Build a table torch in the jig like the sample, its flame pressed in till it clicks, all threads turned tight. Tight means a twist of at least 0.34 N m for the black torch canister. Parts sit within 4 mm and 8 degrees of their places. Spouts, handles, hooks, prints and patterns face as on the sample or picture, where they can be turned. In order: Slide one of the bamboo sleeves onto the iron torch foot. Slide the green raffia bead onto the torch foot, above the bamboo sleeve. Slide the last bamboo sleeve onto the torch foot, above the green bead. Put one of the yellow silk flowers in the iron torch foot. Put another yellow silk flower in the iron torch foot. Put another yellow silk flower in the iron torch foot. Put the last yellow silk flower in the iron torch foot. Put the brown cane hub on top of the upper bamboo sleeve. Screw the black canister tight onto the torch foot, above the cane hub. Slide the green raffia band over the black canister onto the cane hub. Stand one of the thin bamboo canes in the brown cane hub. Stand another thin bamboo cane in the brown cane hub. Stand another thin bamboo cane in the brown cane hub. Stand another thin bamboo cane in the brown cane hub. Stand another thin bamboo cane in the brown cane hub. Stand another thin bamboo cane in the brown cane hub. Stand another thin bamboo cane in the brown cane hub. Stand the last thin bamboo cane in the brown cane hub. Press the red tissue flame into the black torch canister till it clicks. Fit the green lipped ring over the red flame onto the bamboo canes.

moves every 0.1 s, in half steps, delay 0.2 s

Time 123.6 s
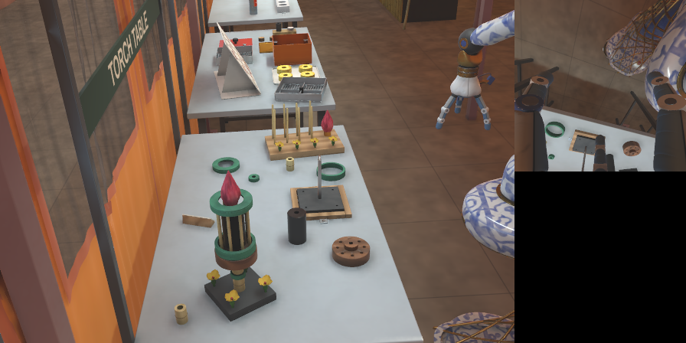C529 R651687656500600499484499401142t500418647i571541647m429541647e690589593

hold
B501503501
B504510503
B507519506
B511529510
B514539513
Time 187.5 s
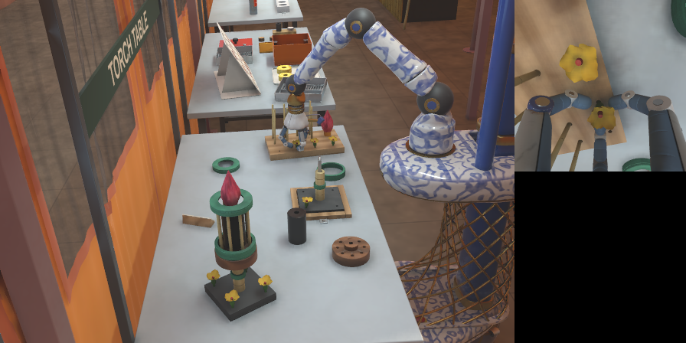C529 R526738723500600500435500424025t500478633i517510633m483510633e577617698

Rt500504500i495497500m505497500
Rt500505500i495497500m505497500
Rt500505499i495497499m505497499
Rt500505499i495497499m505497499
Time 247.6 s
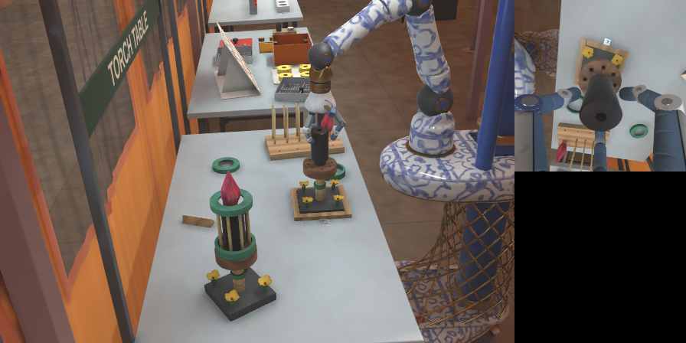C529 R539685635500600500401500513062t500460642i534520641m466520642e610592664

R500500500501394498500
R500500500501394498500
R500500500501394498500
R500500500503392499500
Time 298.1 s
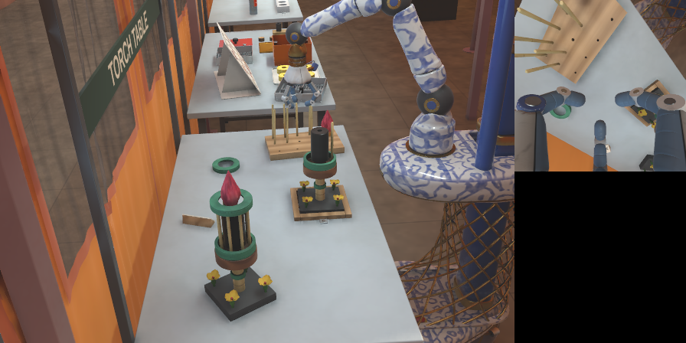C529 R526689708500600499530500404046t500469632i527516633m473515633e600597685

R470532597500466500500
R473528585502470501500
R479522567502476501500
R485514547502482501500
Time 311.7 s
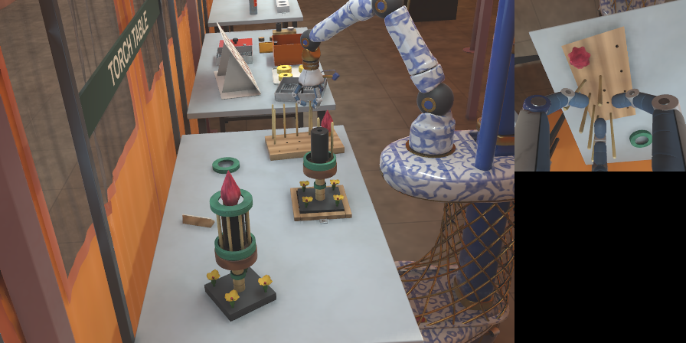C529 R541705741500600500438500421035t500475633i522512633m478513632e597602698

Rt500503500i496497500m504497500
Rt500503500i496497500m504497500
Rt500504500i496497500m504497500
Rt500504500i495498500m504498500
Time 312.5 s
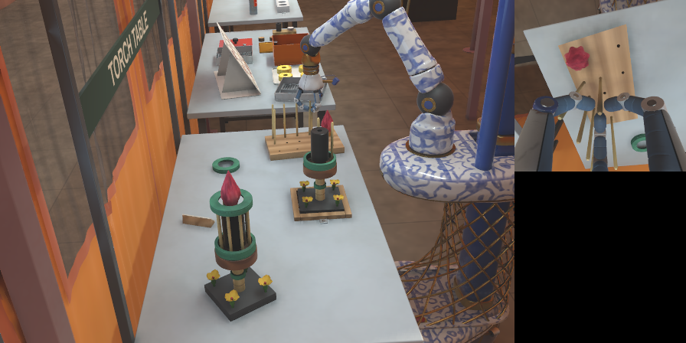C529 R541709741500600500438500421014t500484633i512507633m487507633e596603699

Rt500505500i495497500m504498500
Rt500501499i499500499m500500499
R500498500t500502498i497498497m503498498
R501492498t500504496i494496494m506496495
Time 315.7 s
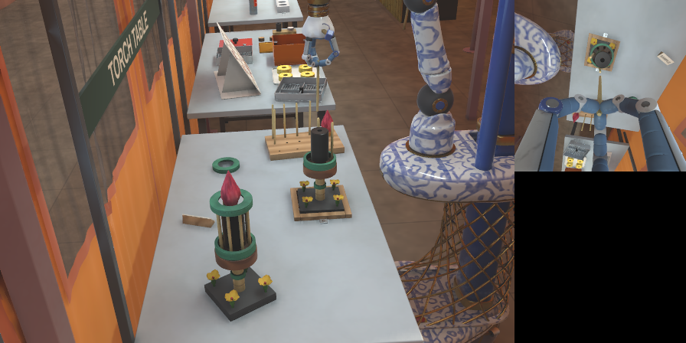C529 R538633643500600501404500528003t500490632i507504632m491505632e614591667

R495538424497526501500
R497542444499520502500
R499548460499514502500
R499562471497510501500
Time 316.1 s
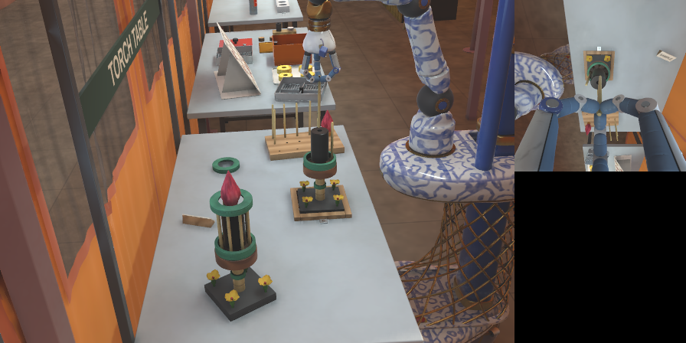C529 R538639625501600501412500548003t500490632i507504632m491505632e608593662

R500572481497510501500
R501566506
R504548528500504500500
R505528534
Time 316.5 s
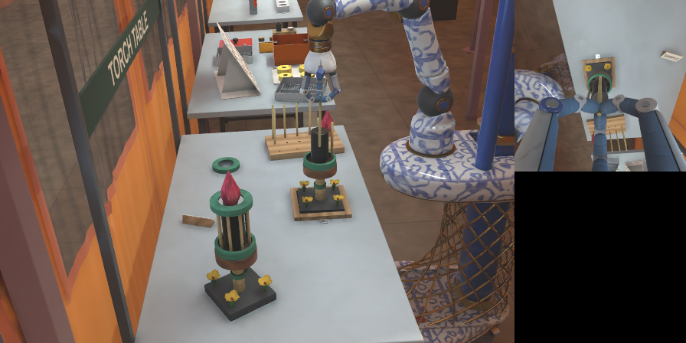C529 R538652618500600500417500556003t500490632i507504632m491505632e607593661

R503514525
R502504513
hold
hold
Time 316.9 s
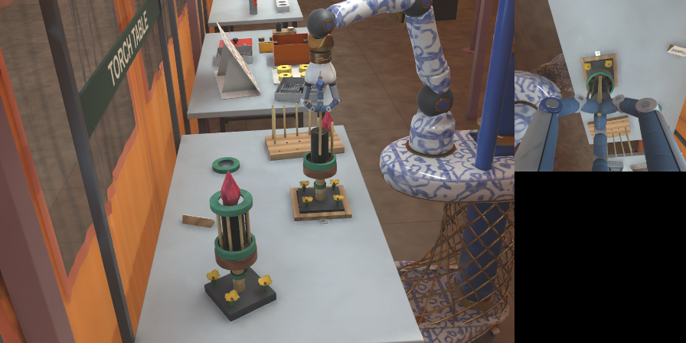C529 R538659623500600500419500558003t500490632i507504632m491505632e610592662

R499500502
hold
R499508502
R500516504
R499528506503500499500
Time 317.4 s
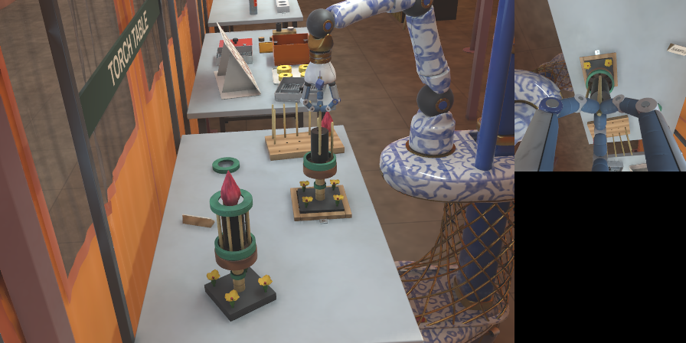C529 R538659624500600500419500558003t500490632i507504632m491505632e610592663

R499534506
R499534502
R500530500
R501526498
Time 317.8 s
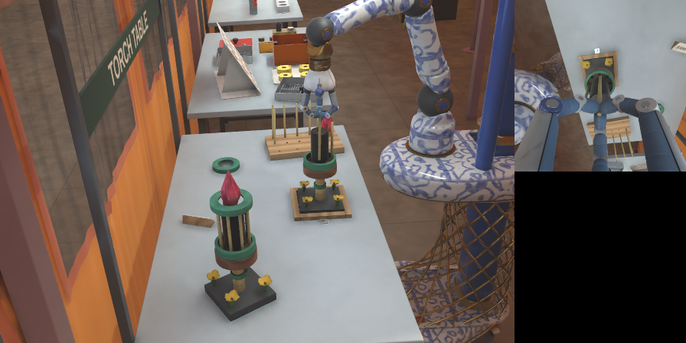C529 R538666625501600501419500558003t500490632i507504632m491505632e609592663

R499522497
R501518498
R500516500
R500516500
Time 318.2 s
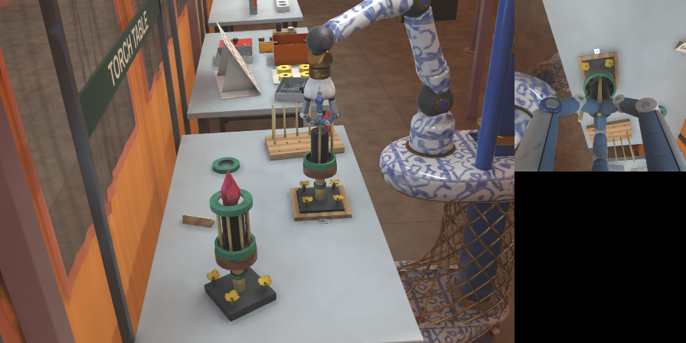C529 R538671625501600501419500558003t500490632i507504632m491505632e608593662

R500514500
R500508500
hold
hold
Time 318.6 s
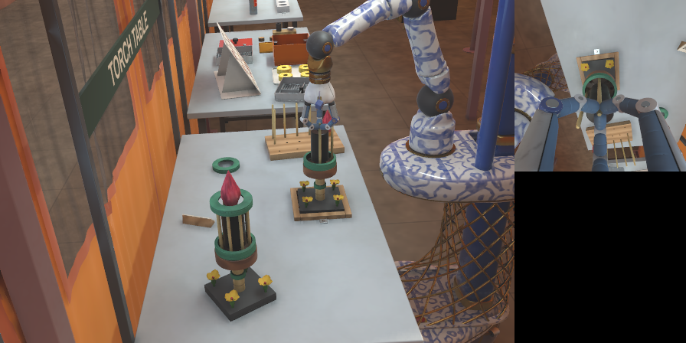C529 R538674625501600501419500558003t500490632i507504632m491505632e608593662

hold
R503506502t500506496i491494493m510495492
R508512503t500508495i489493491m512494491
R508518503
R503522502
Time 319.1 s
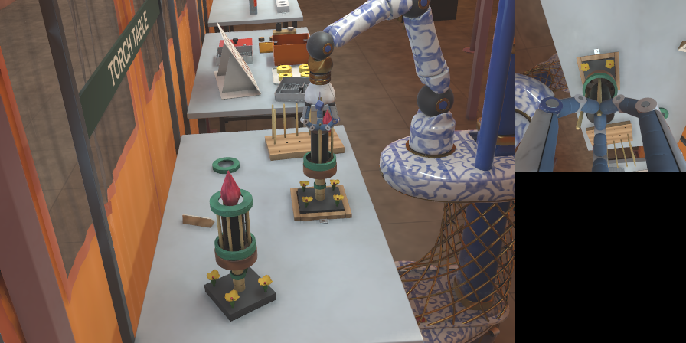C529 R538675625500600501419500558002t500490632i507504632m492505631e608593662

R500524500
R500520500
hold
R500504500
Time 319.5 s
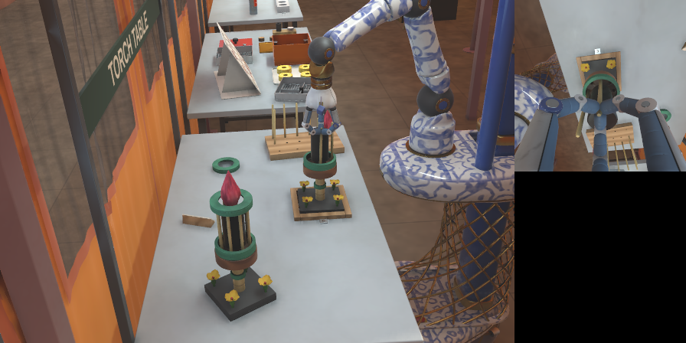C529 R539678625500600501419499558002t500490632i507504631m492505631e608593662

R500502500
R500498500
hold
hold
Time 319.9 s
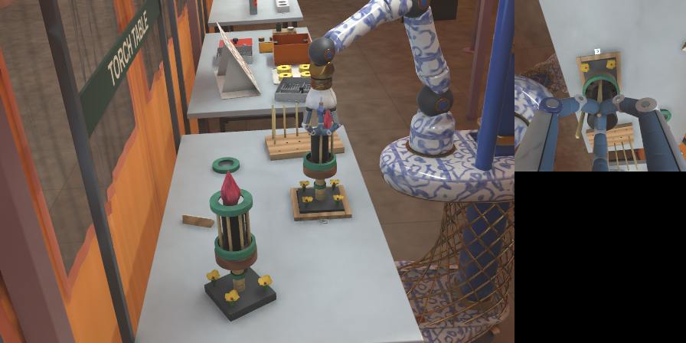C529 R539678625500600501419499558002t500490632i507504632m492505631e608593662

Rt500506497i491495494m509495494
R500498500t500502499i497498498m503498498
R500496500t500499500i501500500m499500500
Rt500499500i501501500m499501500
R500496500t500498499i502501499m499501499
R500494500t500498499i502501499m498501499
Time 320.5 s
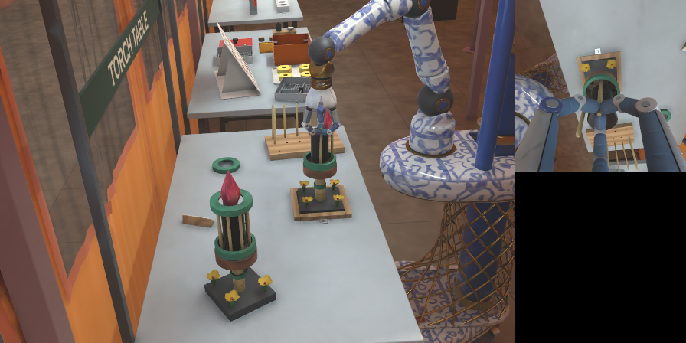C529 R539678625501600501419500558004t500489632i508504632m491505632e608593662

R502486501t500494500i506503500m495503500
R500478504t500489501i511506501m490506501
R496464518500504500500t500485501i514508501m487508501
R488458538500510500500t500486501i513508500m487507500
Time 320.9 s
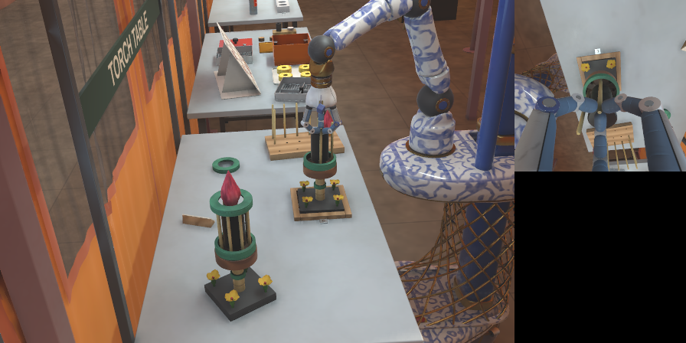C529 R539676625501600501419500558010t500486632i511506632m488507631e609593662

R481466568500520500500m491505500
R473482592500526500500i505503500
R469498603500530500500
R467508606502532501500t500500499
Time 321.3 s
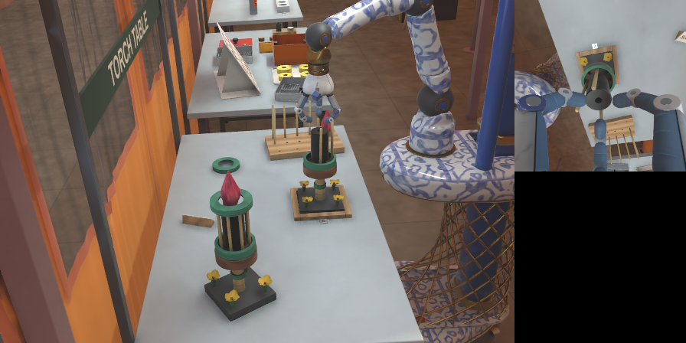C529 R537669633500600501423500564043t500469633i525514632m475515632e611592664

R468518608502530501500
R469528606500530500500
R471534604500530500500
R469536603502530501500
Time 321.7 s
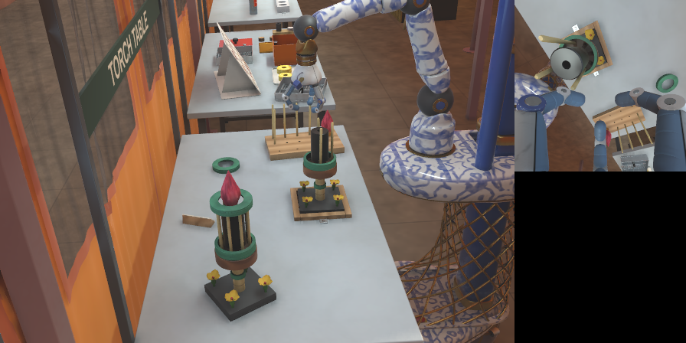C529 R530670655500600501439500579047t500468633i527516632m473516632e609592668

R470536601502528501500e465514530
R468536600502528501500
R469536603502530501500
R470536601501530503500
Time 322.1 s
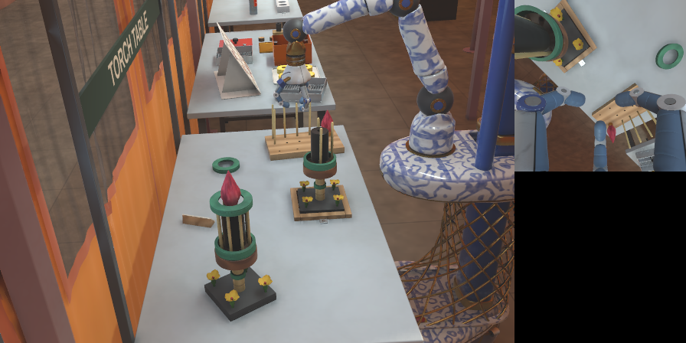C529 R523678676501600501458500591047t500468632i527516632m473516632e602595673

R470536601499530502500
R470536601500530500500
R469536603502528501500
R469536603501528503500
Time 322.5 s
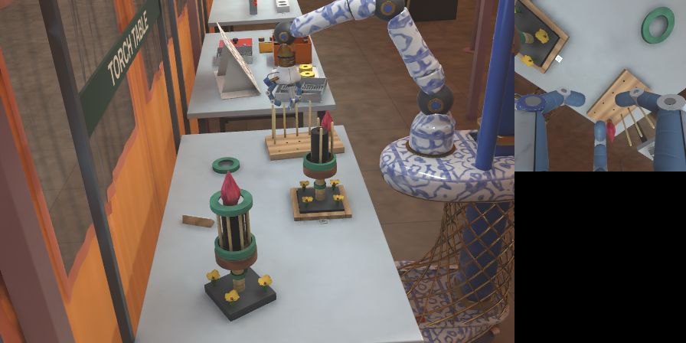C529 R516685698501600500478500598047t500468632i527516632m473516632e593600680

R470534601501530503500
R469534599502530501500
R473530585502524501500
R478524569501520503500
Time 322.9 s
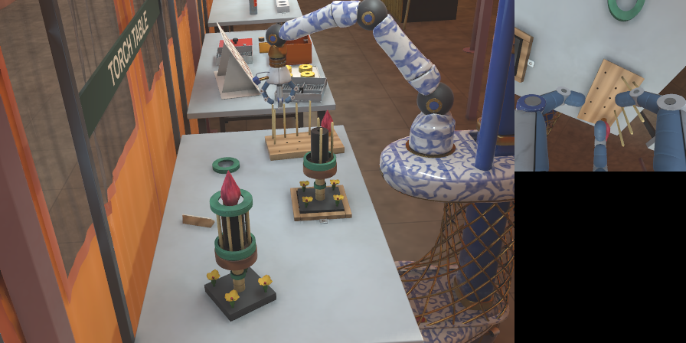C529 R510693720501600500500500600047t500468632i527516632m473516632e582609689

R487516548501514503500
R491510530502508501500
R496504514502504501500
hold
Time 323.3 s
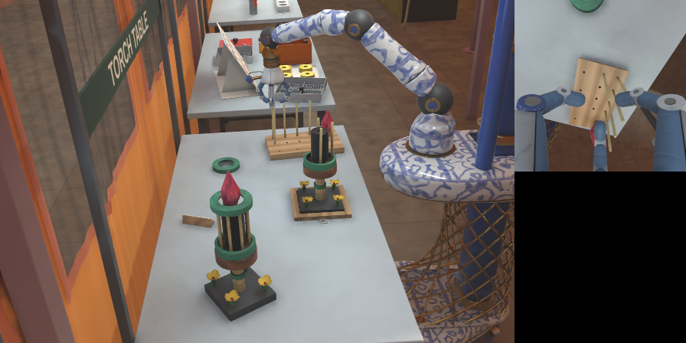C529 R505699735500600500515500599047t500468632i527516632m473516632e575618697

R500500500500500500500
hold
hold
R501508503t500502500i498499500m502499500
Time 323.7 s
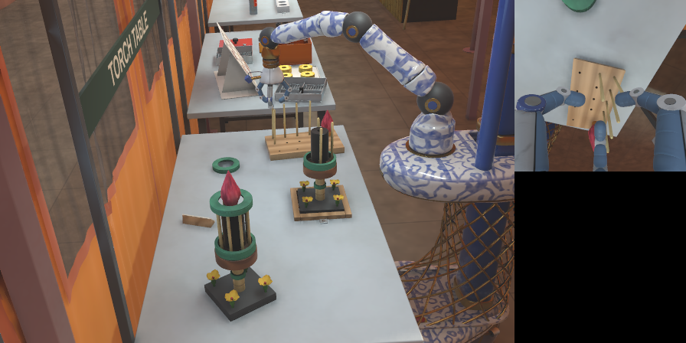C529 R504699737500600500517500599047t500468632i527516632m473516632e574620698

R503518507t500504500i496498500m504498500
R502532508
R503538507t500503500i496498500m504498500
R501536503t500506500i496498500m504498500
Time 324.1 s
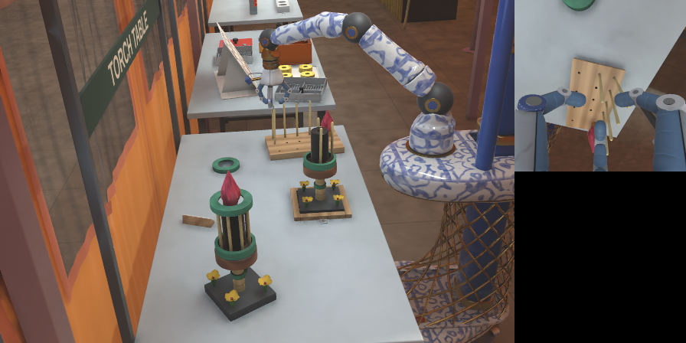C529 R505701737500600500516500599043t500470632i526515632m474515632e574620698

R502526501i496498500m504498500
R500514500i496498500m504497500
Rt500503500i496498500m504497500
Ri496498500m504497500
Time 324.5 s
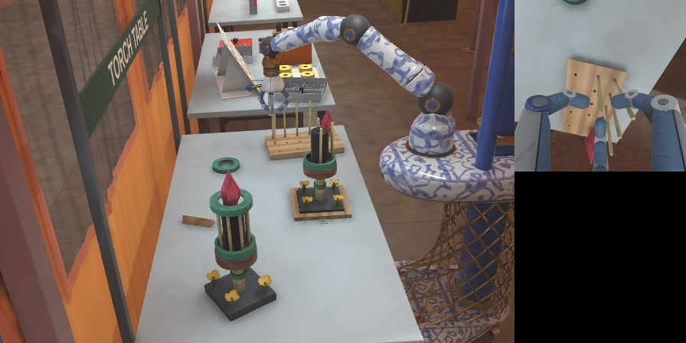C529 R505708738500600500517500599032t500476632i521512632m479513632e573622699

Rt500503500i496497500m504498500
Rt500503500i496497500m504498500
Rt500504500i496497500m504498500
Rt500504500i496498500m504498500
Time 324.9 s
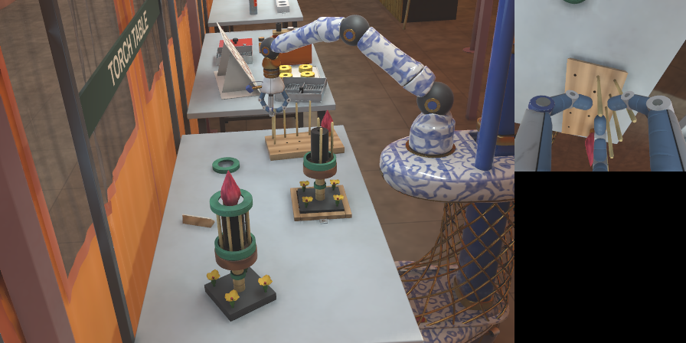C529 R505709738500600500517500599023t500479633i517510632m483510632e573622699

Rt500504500i496498500m504498500
Rt500504500i496498500m504498500
Rt500504500i496498500m504497500
Rt500505500i496498500m504497500
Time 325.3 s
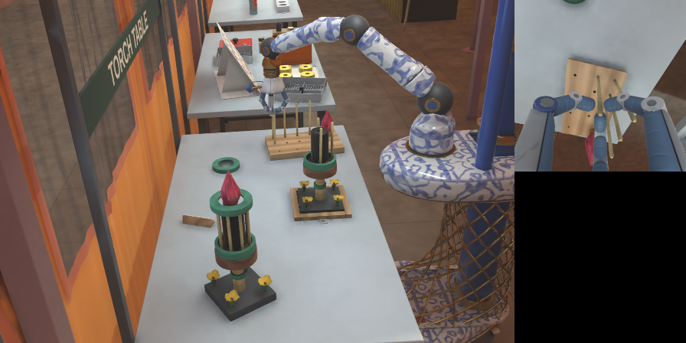C529 R505709738500600500517500599013t500484633i512507632m488507632e573622699

Rt500505500i496497500m504497500
R499492494t500500499i499499500m501500500
R496482491t500501498i497498497m503498497
R496464491t500504496i494497494m506497494
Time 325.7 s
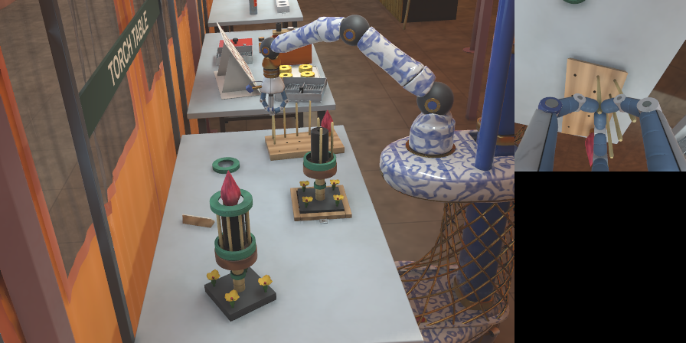C529 R505709738500600500517500599004t500489633i508505633m491505633e573622699

R499450490t500505496i493496494m507496494
R503438476500502500500
R509432456500506500500i494497496m506497496
R515440427500510500500t500504498
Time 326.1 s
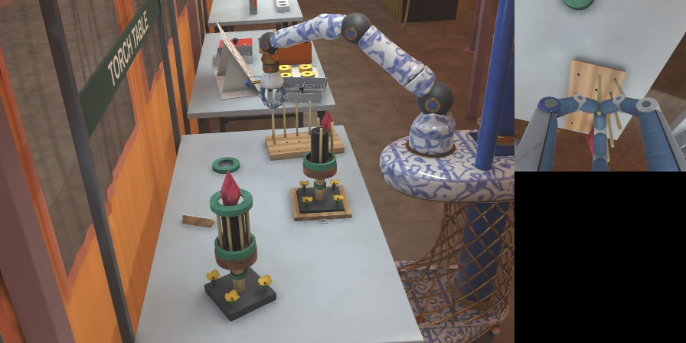C529 R504702736500600500517500599003t500489632i507504632m492504631e574620697

R519452406500512500500
R522458396498512499500
R522460396498512499500
R521460398498512499500
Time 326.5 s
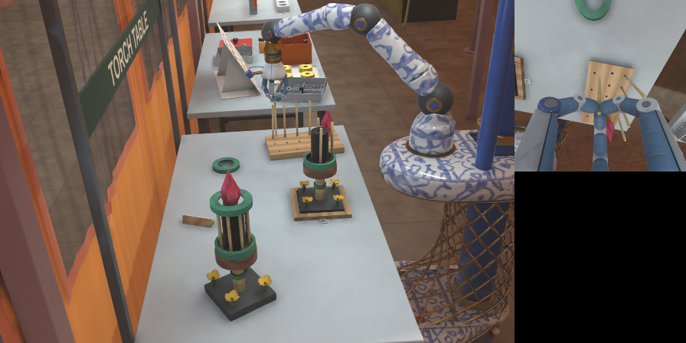C529 R507690722499600501523499597003t500489632i507504632m492504631e580610689

R521460395498514499500e542466463
R521460395498514499500
R522460396500512500500
R521460395500512500500
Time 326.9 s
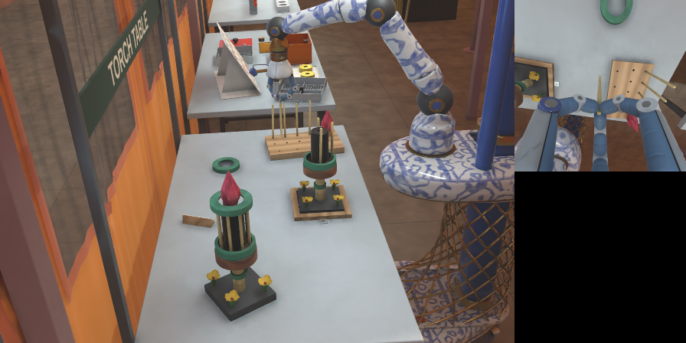C529 R512681700500600500531500595003t500489632i507504632m492504631e589602679

R521458398498514499500
R521460398498514499500
R521460398498512499500
R521460395498512499500
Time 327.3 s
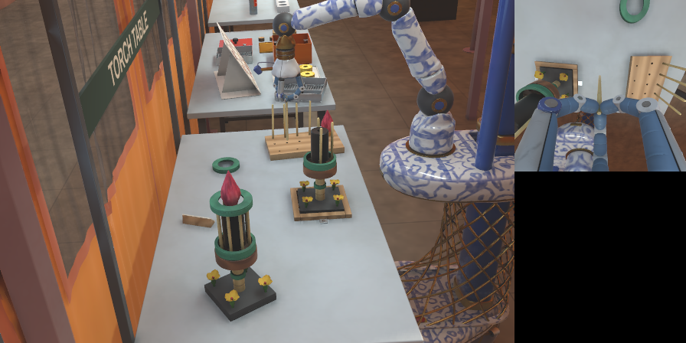C529 R516673678500600500541500591003t500489632i507504632m492504631e597597671

R520460397499514502500
R520460397499514502500
R523462399498512499500
R523472413498510499500
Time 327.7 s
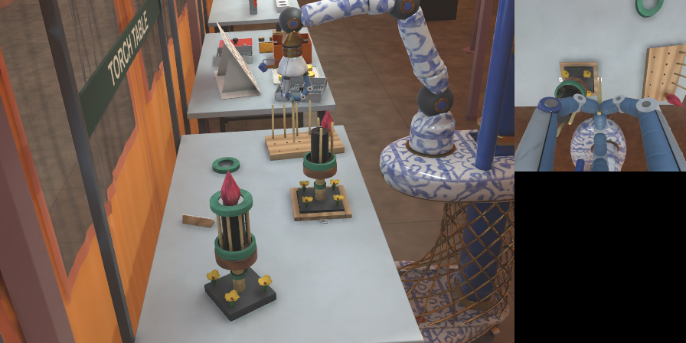C529 R521664657500600500549500587003t500489632i507504632m492504631e602595666

R523484429498508499500
R522496457
R519506481500502500500
R512508496
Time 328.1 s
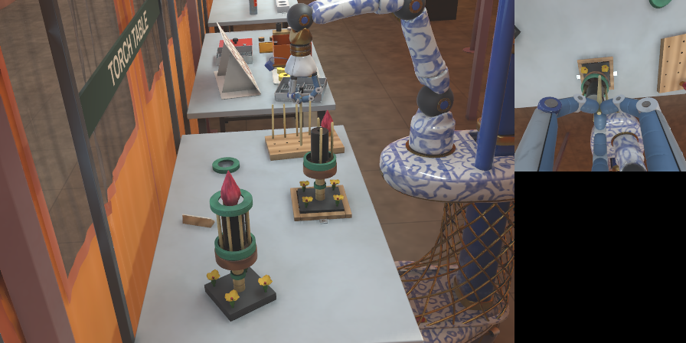C529 R526658638500600500556500583003t500489632i507504632m492504631e605594661

hold
hold
hold
R502506501498500499500
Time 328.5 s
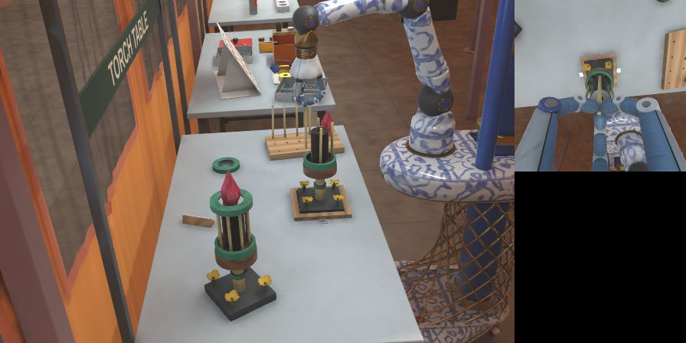C529 R529659635500600500556500583003t500489632i507504632m492504631e607593661

R503516502
R506528501
R506534501
R504534500
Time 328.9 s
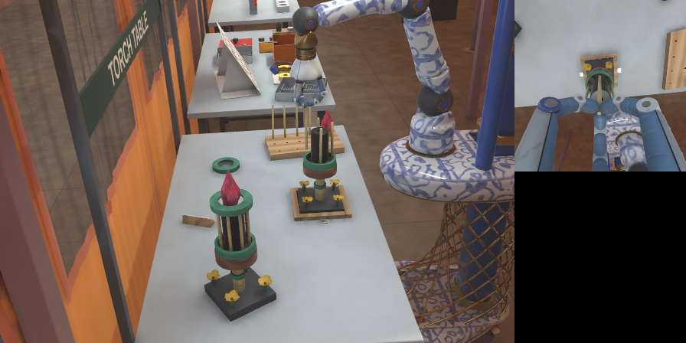C529 R529661636500600500556500583003t500489632i507504632m492504631e607593661

R500530500
R499524502i495496496m505496496
R497522501
R499518502
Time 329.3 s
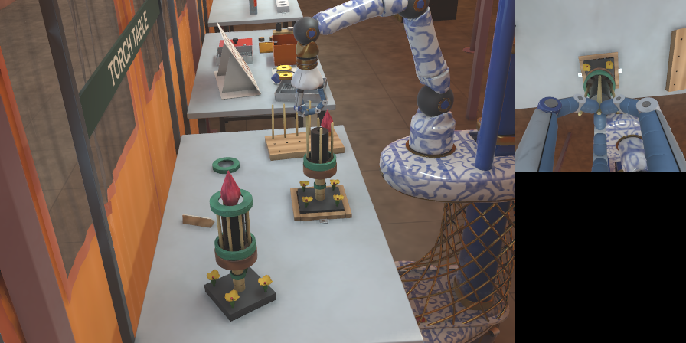C529 R530668636500600500556500583003t500489632i507504632m492504631e607593661

R500518500
R500516500
R500514500
R500508500
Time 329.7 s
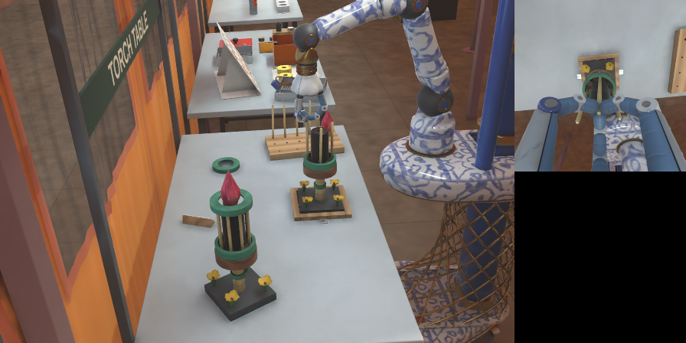C529 R530672636500600500557500583003t500489632i508504631m492504631e606594661

hold
hold
R502506497t500507495i491495494m508495494
R503512492t500508494i490494492m510494493
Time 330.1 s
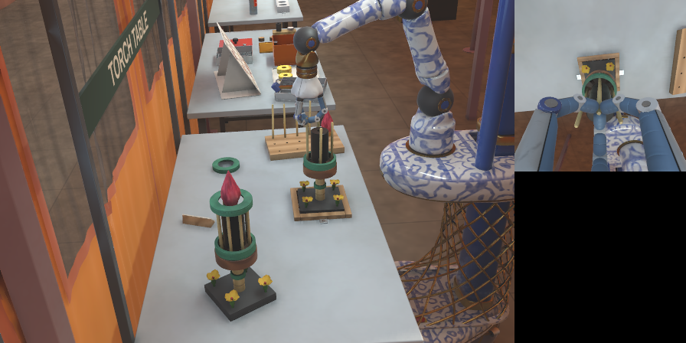C529 R530674636500600500557500582003t500489632i508504631m492504631e606594661

R503520492
R502524497
R501524498t500508495
R500520500
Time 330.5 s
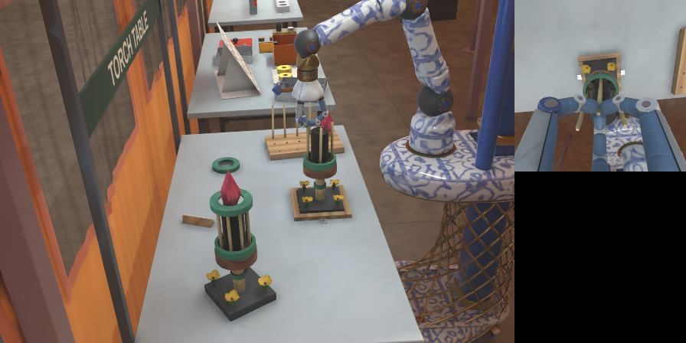C529 R530676635500600500557500582002t500489631i507504631m492504631e605594661

R500510500
R500504500
R500502500
R500498500
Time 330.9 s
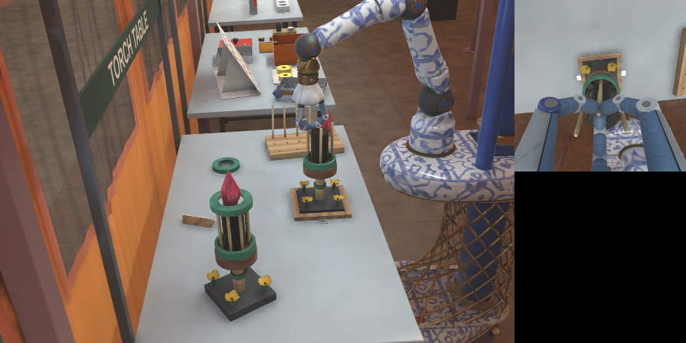C529 R530678635500600500557500582002t500489631i507504631m492504631e605594660

hold
hold
hold
Rt500504497i495497496m506497496
R498498499t500500499i499500500m501500500
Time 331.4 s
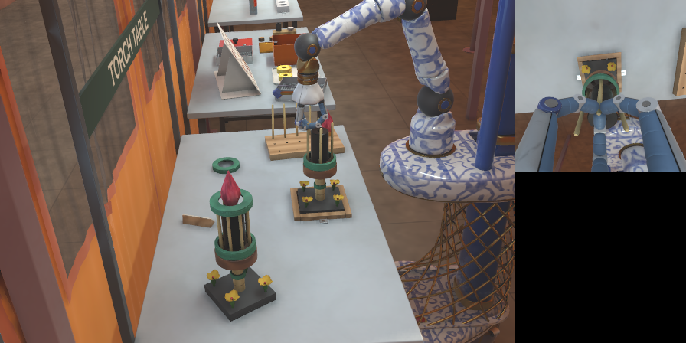C529 R530678635500600500557500582002t500489631i508504631m492504631e605594660

Rt500499500i501500500m499500500
R500496500t500498500i501501500m498501500
Rt500498500i502501500m498501500
R500494500t500498500i502501500m498501500
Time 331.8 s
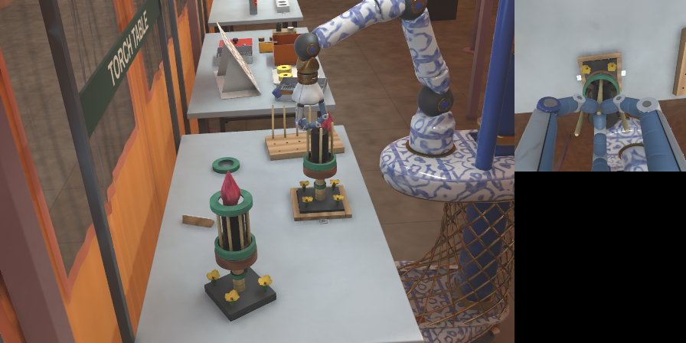C529 R530678635500600500557500582005t500488632i508505632m492504632e605594660

R500488500t500492500i508505500m492505500
R501478506t500486502i513508501m487508501
R502464520501496498500t500484502i516509501m485509501
R499456539501492498500
